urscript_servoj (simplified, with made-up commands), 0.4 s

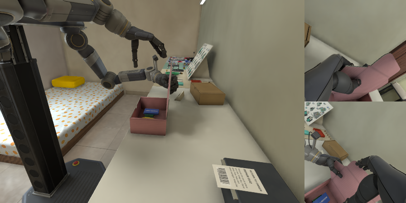R joints 29 107 -82 104 65 -58 59, 516 31 1061, 26 16 -95, 82 48 30, 96, tips 15 -12 123, 21 106 124, 4 107 126, -13 106 122, -28 103 103. L joints 44 36 -52 78 102 -45 16, 601 85 941, 4 -100 -9, -100 -4 1, 0, tips 16 -39 124, 23 -51 125, 4 -51 124, -13 -50 122, -27 -49 109. Torso joints 505. Base. Camera 636 -590 1149, -15 91 -39, 99 17 1
right: servoj([0.4985, 1.8715, -1.4248, 1.8065, 1.1258, -1.0208, 1.0216])
right: rq_move(0)
right: set_thumb([0.015, -0.012, 0.123])
right: set_index([0.021, 0.106, 0.124])
right: set_middle([0.004, 0.107, 0.126])
right: set_ring([-0.013, 0.106, 0.122])
right: set_little([-0.028, 0.103, 0.103])
left: servoj([0.7630, 0.6262, -0.9068, 1.3561, 1.7720, -0.7868, 0.2815])
left: rq_move(255)
left: set_thumb([0.016, -0.039, 0.124])
left: set_index([0.023, -0.051, 0.125])
left: set_middle([0.004, -0.051, 0.124])
left: set_ring([-0.013, -0.050, 0.122])
left: set_little([-0.027, -0.049, 0.109])
set_torso([0.505])
set_base([0.000, 0.000, 0.0000])

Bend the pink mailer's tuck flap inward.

right: servoj([0.4808, 1.8702, -1.4305, 1.7649, 1.1197, -1.0216, 1.0095])
right: rq_move(44)
right: set_thumb([0.015, 0.004, 0.125])
right: set_index([0.021, 0.093, 0.126])
right: set_middle([0.004, 0.095, 0.126])
right: set_ring([-0.013, 0.095, 0.122])
right: set_little([-0.028, 0.096, 0.107])
left: servoj([0.7620, 0.6276, -0.9069, 1.3545, 1.7722, -0.7869, 0.2832])
left: set_thumb([0.019, -0.068, 0.109])
left: set_index([0.019, -0.035, 0.117])
left: set_middle([0.005, -0.046, 0.121])
left: set_ring([-0.012, -0.045, 0.120])
set_base([0.000, 0.000, 0.0002])
